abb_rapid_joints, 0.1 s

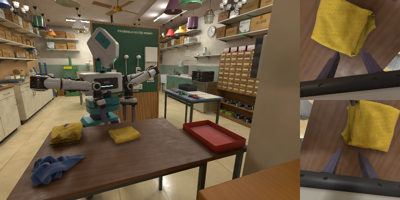R joints 105 45 -103 135 -89 73 7, 331 -114 902, 10 15 -98, 99 -14 8, 53. L joints 112 26 -113 120 96 -65 21, 374 59 886, 10 -8 -99, -93 -35 -7, 66. Torso joints 317. Base. Camera 1298 -511 1306, -74 63 -24, 64 76 0
T_ROB_R: MoveAbsJ [105.4,45.3,-102.5,134.9,-88.9,72.8,6.6], vmax, fine, tool0;
T_ROB_R: g_MoveTo 53.0;
T_ROB_L: MoveAbsJ [112.4,26.2,-112.9,120.2,95.5,-64.7,20.6], vmax, fine, tool0;
T_ROB_L: g_MoveTo 66.4;
Set_torso [317.2];
Set_base [0.0,0.0,0.0];

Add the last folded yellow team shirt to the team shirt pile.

T_ROB_R: MoveAbsJ [105.7,40.5,-103.9,134.8,-91.2,71.5,12.0], vmax, fine, tool0;
T_ROB_L: MoveAbsJ [113.3,29.1,-113.8,123.5,94.6,-63.4,12.5], vmax, fine, tool0;
T_ROB_L: g_MoveTo 63.4;
